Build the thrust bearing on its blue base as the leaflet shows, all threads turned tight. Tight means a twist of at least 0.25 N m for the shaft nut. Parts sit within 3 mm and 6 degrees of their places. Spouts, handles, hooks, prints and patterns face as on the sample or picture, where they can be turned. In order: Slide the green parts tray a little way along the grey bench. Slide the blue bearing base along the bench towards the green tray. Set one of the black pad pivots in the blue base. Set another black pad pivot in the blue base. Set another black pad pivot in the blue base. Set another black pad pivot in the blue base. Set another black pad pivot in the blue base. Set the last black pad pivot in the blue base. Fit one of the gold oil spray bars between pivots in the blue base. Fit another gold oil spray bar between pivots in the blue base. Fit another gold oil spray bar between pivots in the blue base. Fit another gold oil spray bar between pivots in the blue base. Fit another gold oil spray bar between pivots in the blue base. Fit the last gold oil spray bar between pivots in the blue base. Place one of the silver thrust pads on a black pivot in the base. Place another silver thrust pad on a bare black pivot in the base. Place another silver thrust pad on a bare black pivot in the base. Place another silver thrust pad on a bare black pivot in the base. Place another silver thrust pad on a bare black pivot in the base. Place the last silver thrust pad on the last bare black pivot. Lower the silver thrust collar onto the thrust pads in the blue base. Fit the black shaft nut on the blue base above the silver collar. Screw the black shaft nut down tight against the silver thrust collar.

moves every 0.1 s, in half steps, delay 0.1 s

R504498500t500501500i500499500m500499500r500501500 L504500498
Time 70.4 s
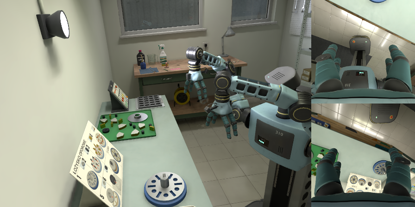C523 R549607533500600500547500412112t519434631i519566631m481566631r481434631e603589572 L564622461500600500453500588112t519566631i519434631m481434631r481566631e633592437

Rt500512500i500488500m500488500r500512500 L506502496
L510506490
Rt500511500i500489500m500489500r500511500 L517514481e517488467
Rt500510499i500490499m500490499r500510499 L527524469e526484447
Rt500511500i500490500m500490500r500510500 L539534457e536484425
Rt500511500i500489500m500489500r500511500 L548544446e541488409
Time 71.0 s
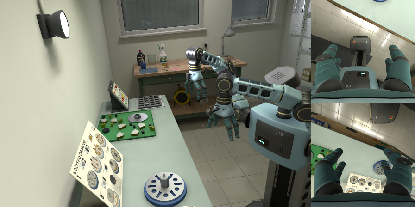C523 R549607533500600500547500412088t519448631i519553632m481553632r481447632e603589572 L566625458500600500453500588112t519566631i519434631m481434631r481566631e636590432

Rt500512500i500489500m500489500r500511500 L558554436e549494396
Rt500512500i500489500m500489500r500511500 L566564426e552506386
Rt500512500i500489500m500489500r500511500 L571570420e556514388
Rt500505500i500489500m500489500r500511500 L573572418e556528388
Rt500505500i500495500m500495500r500505500 L573572418e559532400
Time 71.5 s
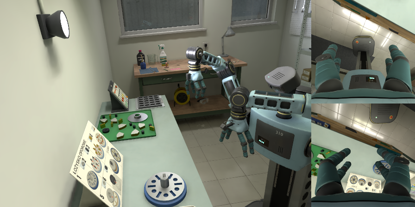C523 R549607533500600500547500412055t519466631i519537631m481537631r481463631e603589572 L578637444500600500453500588112t519566631i519434631m481434631r481566631e647589410

Ri500495500m500495500r500505500 L573572418e557544400
Rt500505499i500495499m500495499r500505499 L573572418e561550408
Rt500509498i500486497m500486497r500514497 L571572418
R502500498t500500499i500498500m500498500r500502500 L571572418e565564420
Rt500498500 L571572418e568574424
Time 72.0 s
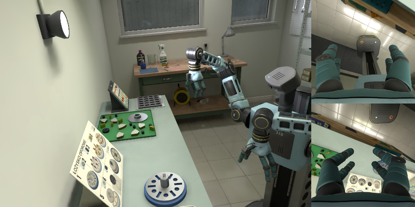C523 R549607533500600500547500412038t519473630i519528631m481528631r481472631e603589572 L593653426499600500453499588112t519566631i519434631m481434631r481566631e661598388

Rt500495501i500505501m500505501r500495501 L573572418e572582430
Rt500498501 L573572416e574594436
L571572416
L571572416
L568568424
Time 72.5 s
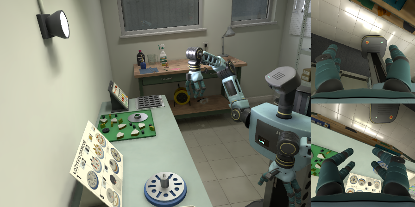C523 R549607532500600500547500412041t519471631i519528631m481528631r481472631e603589572 L609669408499600501453499588112t519566631i519434631m481434631r481566631e677617373

L562560432
L550550442
L541540455
L529530465
L523520475
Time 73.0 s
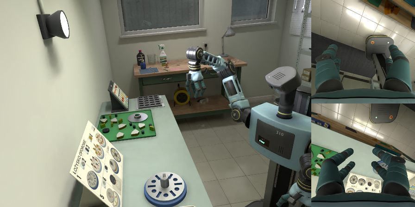C523 R549607532500600500547500412041t519471631i519529631m481529631r481471631e603589572 L621682394499600501453499588112t519566631i519434631m481434631r481566631e693636370

L515512483
L510506490
hold
L502502498
L502500500
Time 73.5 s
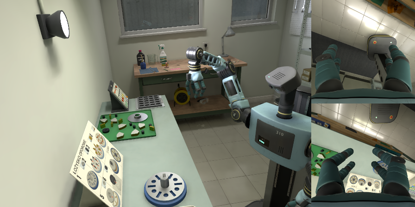C523 R549607532500600500547500412041t519471631i519529631m481529631r481471631e603589572 L624685390500600500453500588112t519566631i519434631m481434631r481566631e697641370

hold
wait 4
R504498504 L502498504
hold
hold
hold
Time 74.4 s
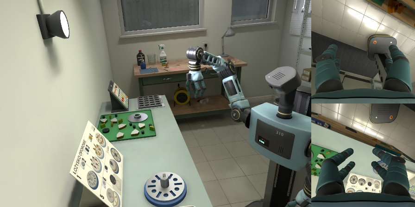C523 R549607533500600500547500412041t519471631i519529631m481529631r481471631e603589572 L624685390500600500453500588112t519566631i519434631m481434631r481566631e697641370

hold
R502496502 L502496500
R502488502e500488500 L502486500e500490500
R502474502e500474500 L502474500e500478500
R502460502e500458500 L502460502e500460500
R502448502e500450498 L502448502e500450500
R502436502e498444494 L502436502e498444500
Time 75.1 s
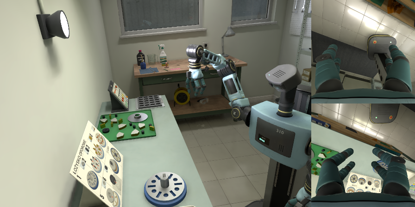C523 R549603533500600500547500412041t519471631i519529631m481529631r481471631e603586572 L624681390500600500453500588112t519566631i519434631m481434631r481566631e697638370

R502436502e498444494 L500434502e498442500
R502440500e498446496 L500440500e498444500
R502446500e500448498 L500446500e500446500
R502450502e500448500 L502450500e500450500
R502450502e500448500 L502450502e500450500
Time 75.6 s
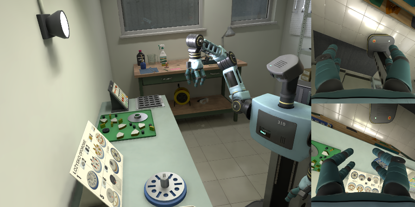C523 R549590532500600500547500412041t519471631i519529631m481529631r481471631e603574571 L624668390500600500453500588112t519566631i519434631m481434631r481566631e697626370

R502448502e500448500 L502448502e500448500
R502448502e498448500 L502448502e500448500
R502448502e500448500 L502448502e500448500
R502446502e500448500 L502446502e500448500
R502448502e500448500 L502448502e500448500
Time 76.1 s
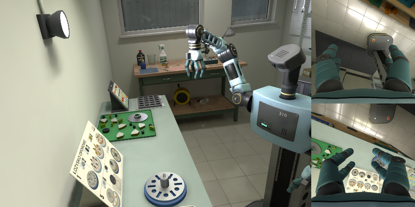C523 R549579533500600500547500412041t519471631i519529631m481529631r481471631e603563572 L624657390500600500453500588112t519566631i519434631m481434631r481566631e697615370

R502448502e500448500 L502448500e500446500
R502450502e500448500 L502450500e500448500
R502450502e500448500 L500448500e500448500
R502454502e500450504 L502454502e500450500
R502464502e500456506 L502464502e502456500
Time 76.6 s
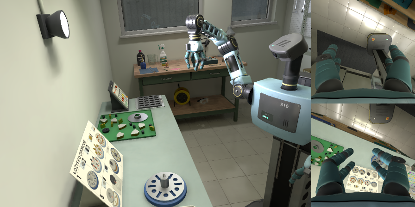C523 R549568533500600500547500412041t519471631i519529631m481529631r481471631e603551572 L624646390500600500453500588112t519566631i519434631m481434631r481566631e697604370

Re500472506 L502480502
R502492502
hold
hold
B500498500
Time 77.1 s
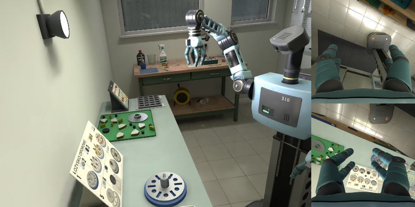C523 R549564533500600500547500412041t519471631i519529631m481529631r481471631e603546573 L624641390500600500453500588112t519566631i519434631m481434631r481566631e697598370

B502491502
B504478504
B506463507
B508451509
B510444510
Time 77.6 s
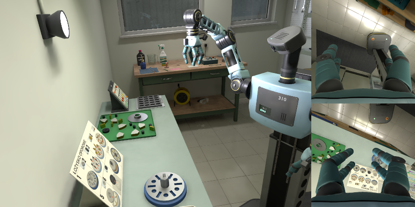C523 R545563536500600501548501412041t519471631i519529631m481529631r481471631e597546579 L621642394500600501452499588112t519566631i519434631m481434631r481566631e693598377

B511441510
B510442510
B509447510
B508456508
L506498498 B506468506
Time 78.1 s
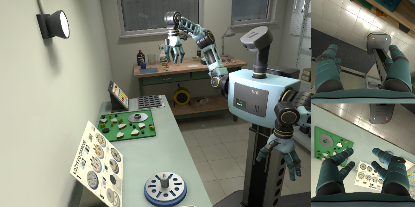C523 R523564557500600500551500414041t519471631i519529631m481529631r481471631e576546599 L605641418500600500449500586112t519566631i519434631m481434631r481566631e679598401

B503482503
hold
hold
hold
hold
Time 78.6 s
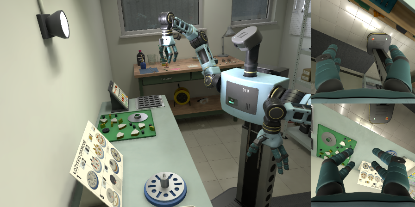C523 R518564562500600500552500415041t519471631i519529631m481529631r481471631e569545605 L600641424500600500448500585112t519566631i519434631m481434631r481566631e675598409

hold
hold
hold
hold
hold
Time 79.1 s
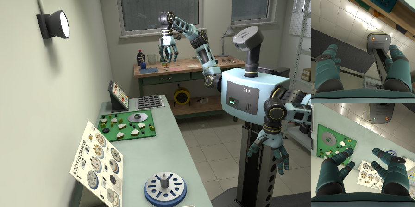C523 R517564563500600500552500415041t519471631i519529631m481529631r481471631e569546605 L600641424500600500448500585112t519566631i519434631m481434631r481566631e674598409

hold
hold
hold
R500500506
R493500520496506502500
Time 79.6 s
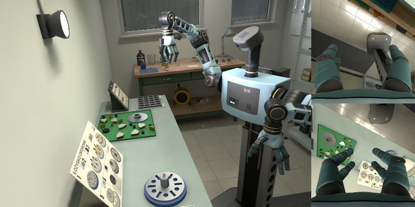C523 R518564562500600500552500415041t519471631i519529631m481529631r481471631e569546605 L600641424500600500448500585112t519566631i519434631m481434631r481566631e674598409

R479504545492514502500
R462510583486524504500
R443524623480532503500e501540558
R432548658476540501500e500556572
R425580684474546497500e496574580
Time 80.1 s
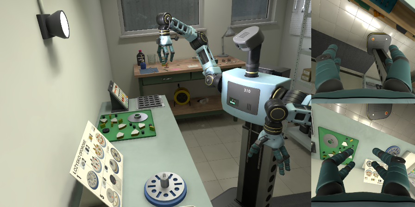C523 R512565574498600493542494409041t519471631i519529631m481529631r481471631e569550612 L601641424500600500448500585112t519566631i519434631m481434631r481566631e674598409

R425618696474550491500
R429662692476550485500
R438704674481546477500e468622569
R446740643489538470500e457634555
R457762599497526466500e443636537
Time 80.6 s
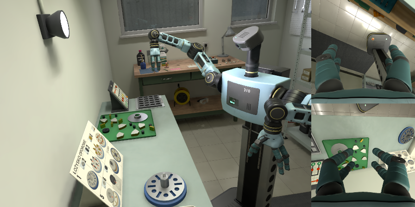C523 R496592613500596472507472404041t519471631i519529631m481529631r481471631e566570629 L600641424500600500448500585112t519566631i519434631m481434631r481566631e674598409

R465768555505512462500e436628512
R474756515513500462500e428618492
R480732487521490467500e425598476
R485698470529482471500e425582462
R485660464531476477500e431568458
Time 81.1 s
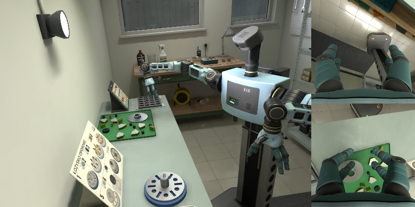C523 R488647626523593472490474404041t519471631i519529631m481529631r481471631e551597632 L600641424500600500448500585112t519566631i519434631m481434631r481566631e674598409

R485622464530474483500e439554454
R485590470528474489500e447538457
R485560476524478495500e459518465
R488536484520482499500
R492516492
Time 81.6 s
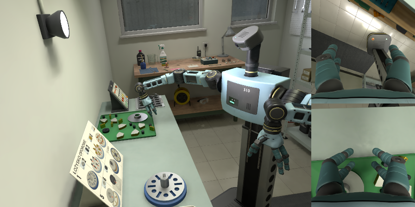C523 R485675620539592497505495400041t519471631i519529631m481529631r481471631e539608622 L600641424500600500448500585112t519566631i519434631m481434631r481566631e674598409

R498506496506496500500
hold
hold
hold
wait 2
R504498498
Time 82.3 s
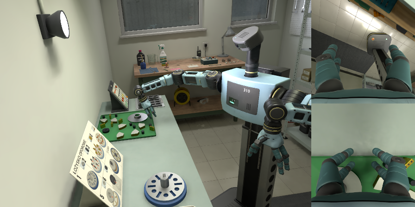C523 R483677618539592504510500400041t519471631i519529631m481529631r481471631e537609620 L600641424500600500448500585112t519566631i519434631m481434631r481566631e674598409

hold
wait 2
R502510500
R502524500
R502534500
R502534500
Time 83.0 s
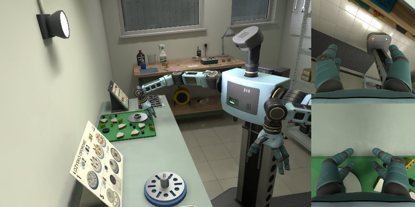C523 R484679618539592504510500400041t519471631i519529631m481529631r481471631e536609620 L600641424500600500448500585112t519566631i519434631m481434631r481566631e674598409

R502524500
R504516500
R504508500
R502504500
hold
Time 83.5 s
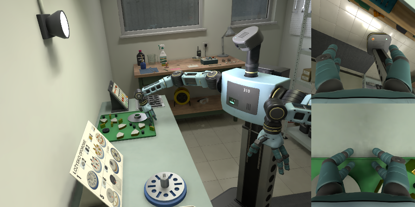C523 R484684618539592504510500400041t519471631i519529631m481529631r481471631e535611619 L600641424500600500448500585112t519566631i519434631m481434631r481566631e674598409

hold
hold
R504502500
R504506500
R506508500
R506504500
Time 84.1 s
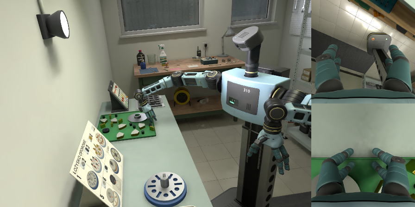C523 R484685618539592504510500400041t519471631i519529631m481529631r481471631e535611618 L600641424500600500448500585112t519566631i519434631m481434631r481566631e674598409

R508502500
R510500500
R512498500
R514498500
R520498503
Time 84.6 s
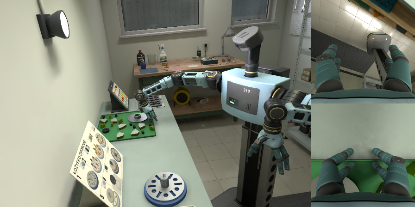C523 R485686618539592504510500400041t519471631i519529631m481529631r481471631e536611619 L600641424500600500448500585112t519566631i519434631m481434631r481566631e674598409

R528498503
R534498503m500501500
R542498505
R546496505m500502501
R544496505
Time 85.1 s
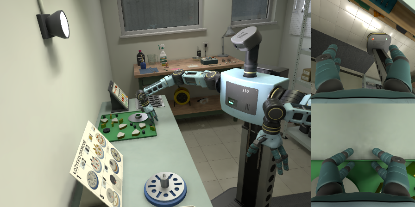C523 R487686618537593504510500400041t519471631i519529631m481528631r481471631e540609623 L599641424501600500448500585112t519566631i519434631m481434631r481566631e675598409

R538498505
R530498503
R526498503
R524498503
R524498503
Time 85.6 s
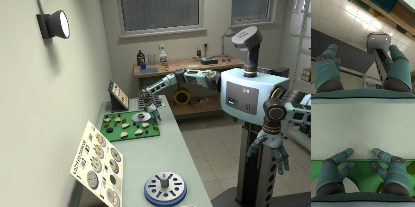C523 R492686619537593503510500400041t519471631i519529631m481529631r481471631e543607626 L600641424501600500448500585112t519566631i519434631m481434631r481566631e675598409

hold
hold
Rm500502501
hold
Rm500502500r500499501
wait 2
R520498503
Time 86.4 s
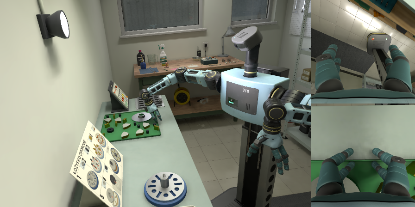C523 R493686619537593503510500400041t519471631i519529631m481529631r481472631e544607627 L600641424500600500448500585112t519566631i519434631m481434631r481566631e675598409

R524498503
R528498503
R528498503
R524498503
hold
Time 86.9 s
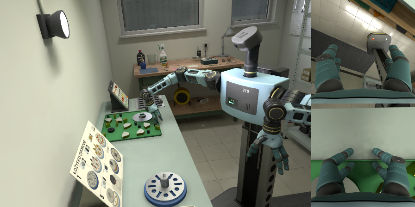C523 R495686619537593504510500400041t519471631i519529631m481529631r481472631e545606628 L600641424500600500448500585112t519566631i519434631m481434631r481566631e675598409

R510498500r500498501
R504498500m500502501
R500496500
R498494500r500497500
R498494500
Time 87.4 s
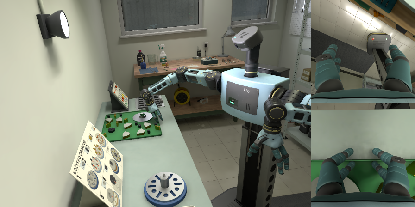C523 R495686620538592504510500400041t519471631i519529631m481530631r481472632e545606628 L600641424500600500448500585112t519566631i519434631m481434631r481566631e675598409

hold
Rm500499500r500500499
R500498498m500498499
Rr500502500
hold
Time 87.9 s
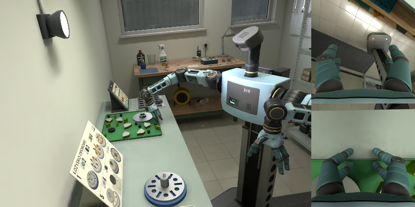C523 R494685620539592504510500400041t519471631i519529631m481530632r481470631e544607627 L600641424500600500448500585112t519566631i519434631m481434631r481566631e674598409

hold
R502490500
R502480500
R502462496
R504450488500498502500
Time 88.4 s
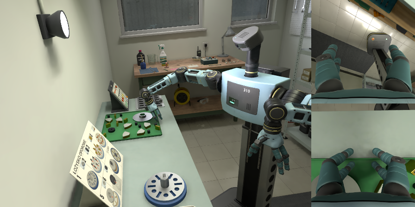C523 R494683619539592504510500400041t519471631i519529631m481529631r481471631e544607627 L600641424500600500448500585112t519566631i519434631m481434631r481566631e674598409

R503448462500496504500
R506454432500496506500
R505466400498494510500
R507474380498494512500
R507480370498492512500
